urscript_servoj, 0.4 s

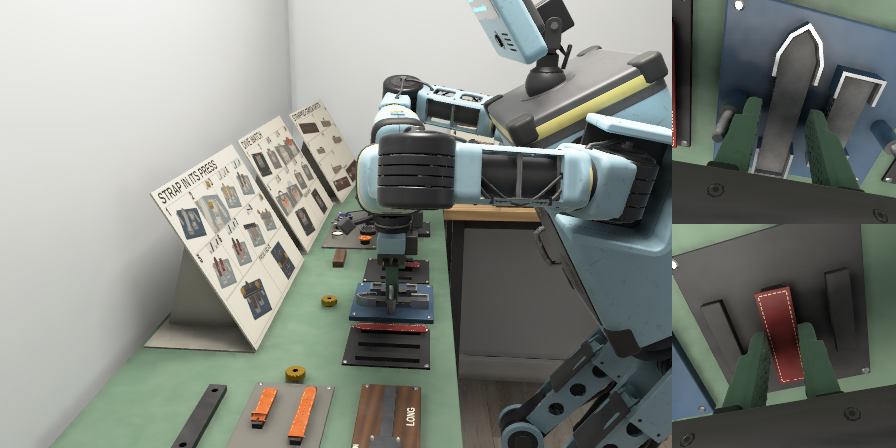R joints 130 26 -111 124 91 -71 100, 373 -79 27, 0 0 -100, -6 -100 0, 23. L joints 130 33 -109 124 92 -74 87, 389 112 36, -1 0 -100, -4 -100 0, 35. Torso joints 394. Base. Camera 379 1185 500, 10 -95 -30, -100 -10 -2
servoj([2.2745, 0.4512, -1.9308, 2.1633, 1.5898, -1.2431, 1.7384]) # right
rq_move(201) # right
servoj([2.2602, 0.5698, -1.8962, 2.1644, 1.6021, -1.2979, 1.5233]) # left
rq_move(173) # left
set_torso([0.394])
set_base([0.000, 0.000, 0.0000])

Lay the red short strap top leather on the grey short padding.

servoj([2.3720, 0.3670, -1.8195, 2.0904, 1.7629, -1.3132, 1.7179]) # right
rq_move(208) # right
servoj([2.3913, 0.6602, -1.8216, 2.2103, 1.7646, -1.3822, 1.4599]) # left
set_base([0.000, 0.000, -0.0001])
